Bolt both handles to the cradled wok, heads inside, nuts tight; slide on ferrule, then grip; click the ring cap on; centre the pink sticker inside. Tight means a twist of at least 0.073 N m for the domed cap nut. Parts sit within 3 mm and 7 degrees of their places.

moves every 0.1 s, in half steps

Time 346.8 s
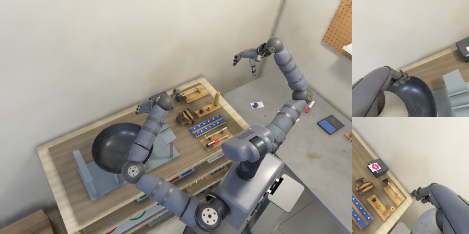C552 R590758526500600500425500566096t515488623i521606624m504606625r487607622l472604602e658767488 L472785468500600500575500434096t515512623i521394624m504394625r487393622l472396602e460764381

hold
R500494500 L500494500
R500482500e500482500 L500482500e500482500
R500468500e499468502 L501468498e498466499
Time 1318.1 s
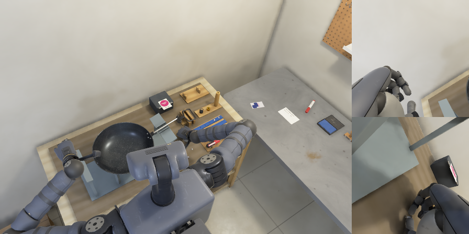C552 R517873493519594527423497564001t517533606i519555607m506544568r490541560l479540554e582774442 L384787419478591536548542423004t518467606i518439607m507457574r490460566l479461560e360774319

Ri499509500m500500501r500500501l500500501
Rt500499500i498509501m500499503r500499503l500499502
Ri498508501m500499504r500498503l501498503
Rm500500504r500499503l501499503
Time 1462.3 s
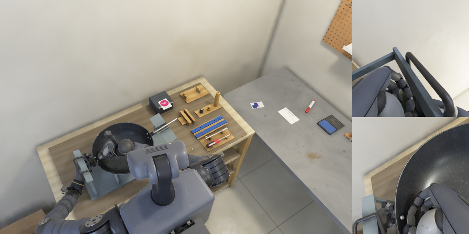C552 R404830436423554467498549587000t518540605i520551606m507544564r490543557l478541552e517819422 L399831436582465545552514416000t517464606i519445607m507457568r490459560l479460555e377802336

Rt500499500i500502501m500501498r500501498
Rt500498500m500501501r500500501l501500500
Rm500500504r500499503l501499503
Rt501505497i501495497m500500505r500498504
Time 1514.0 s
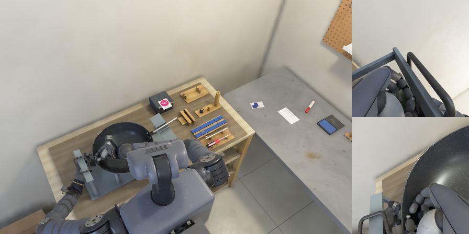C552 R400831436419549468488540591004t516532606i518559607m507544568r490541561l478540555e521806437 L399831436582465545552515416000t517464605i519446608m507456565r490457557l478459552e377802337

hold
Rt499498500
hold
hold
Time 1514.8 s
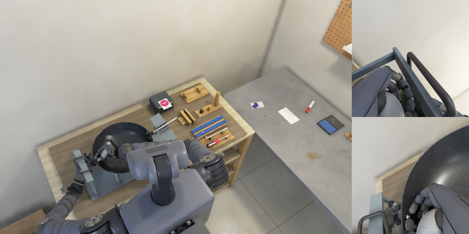C552 R400831436419549468488540591003t517532606i519557608m507544573r490540565l479539559e521806437 L399831436582465545552514416000t517464605i519446607m507456565r490457557l478459552e377802337

Rt501504500i501495500
Rt500504500i500495500
hold
R498500499496502500500t500500499i500499499m500500499e496494505
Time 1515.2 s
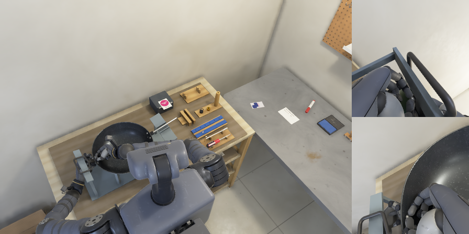C552 R400831436419549468488540591000t517535607i519553609m507544575r490540566l479539560e521806437 L399831436582465545552514416000t517464605i519446607m507456565r490457557l478459552e377802337

R498500499468518488500t501502497i501497497m500500497r500500498l500500498e477490503
R499500497435538473500r500500497
R500498496419546466500t501505498i501496498m500500497l500500497
R500498496417548465500t501504499m500500497r500500497e437486489
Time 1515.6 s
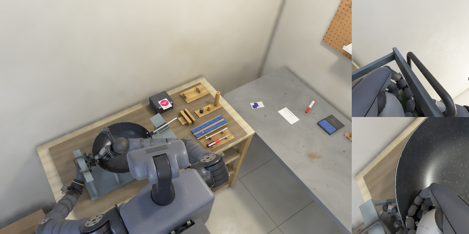C552 R400831436419549468516572568000t517535606i519553607m507544571r490540563l479539557e514805436 L399831436582465545552514416000t517464605i519445607m507456565r490457557l478459552e377802337

R499496497417548465500m500500497r500500497l501501498
R498496499415548464500m500500497l501501498
R498496499415548464500
R496496498419546466500i500497499m500500498r499501499l500501498
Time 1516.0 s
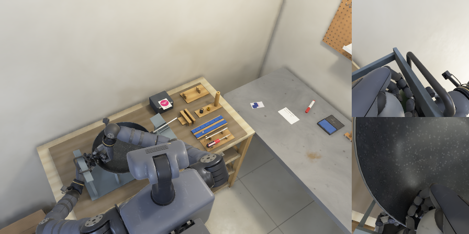C552 R400831435420550466551586504000t516535607i520552607m507544568r491540560l479540555e501802433 L399831437582465545552514416000t517464605i519445608m507456565r490457557l478459552e377802337

R498498499446530478500
R498500499479512493500
hold
hold
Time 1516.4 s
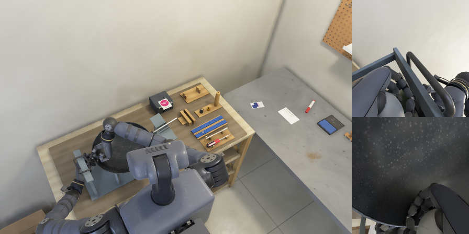C552 R400830435420549465558578477000t516535607i519552607m507544567r490541560l479541554e497800431 L399831436582465545552514416000t517463605i519445608m507456565r490457557l478459552e377802337

R499500502532484512500t501503499i500498500e521502512
R501502503563466526500t500501500i500499500
R503500503577456533500t500499500i500501500
R504500502581452534500t500497500i500503500
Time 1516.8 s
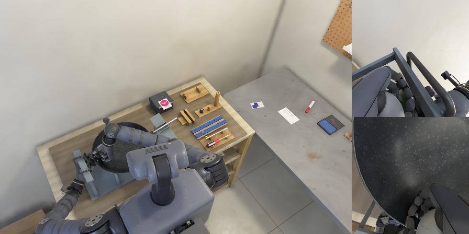C552 R400831435420549467545587519000t516534607i519553607m507544567r490541560l479541554e504802434 L399831436582465545552515416000t517464605i519445608m507456565r490457557l478459552e377802337

R502500501581452534500t500495500i500505500
R501500503581452534500e560508518
R501500503581454534500
R501500503577456533500
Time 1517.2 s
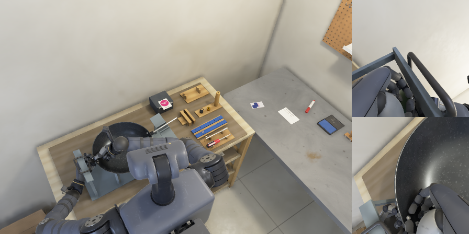C552 R400831436419549468506562578006t516530607i519557607m507544567r490541560l479541554e516805437 L399831436582465545552514416000t517464605i519445608m507456565r490457557l478459552e377802337

R500502500554470522500t500501500i499502500m500500502r500500501l500499501
R499502497526486512500e514502502
R496500498t500501500
Ri500501500
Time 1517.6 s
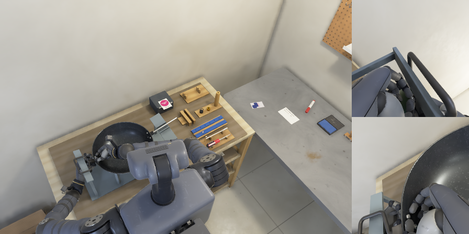C552 R400831436419548468488540591005t516531606i518559608m507544568r490541560l478540555e521806438 L399831436582465545552514416000t517464605i519445607m507456565r490457557l478459552e377802337

R498502499500500500500
hold
Rt501504500i500496500m499500506r500499506l501499505
hold
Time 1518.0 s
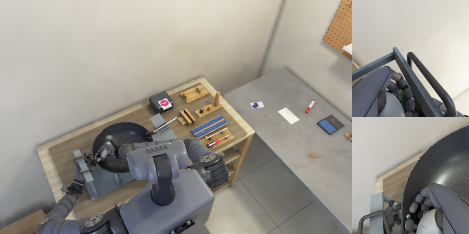C552 R400831436419548468487540591004t517532606i518559608m506544570r490540562l478540556e522806438 L399831436582465545552514416000t517464605i519445607m507456565r490457557l478459552e377802337

R500500500t501504500i501495500r500500504
R500500500t501503500i501496500
Rt500498500i500496500
Rt500499500i499500500
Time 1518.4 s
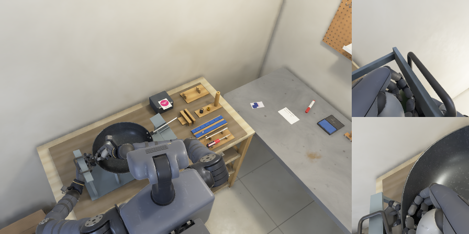C552 R400831436419548468488540591000t517535606i519554608m506544574r490540566l479539560e522806438 L399831436582465545552514416000t517464605i519446607m507456565r490457557l478459552e377802337

R498500499493504497500t500502499i500499499m500500499r500500499l500500499
R499500497465520486500t501504498i501497498m500500497r500500497l500500497
R501500498434538472500t501503499e454492495
R499498497419546466500t501503499m500500497r500500497l501500497
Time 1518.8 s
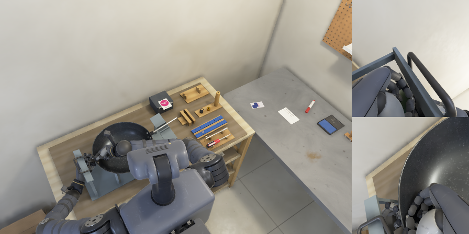C552 R400831436419548467505562578000t517535606i520553607m506544572r490540564l479539557e517805437 L399831436582465545552514416000t517464605i519445607m507456565r490457557l478459552e377802337

R499498497417548465500i500498500m500500497r500500497l501501498
R499498497415550464500m500500497l500501498e439484485
R499496497415550464500m500500497r500501498
R499496497415548464500
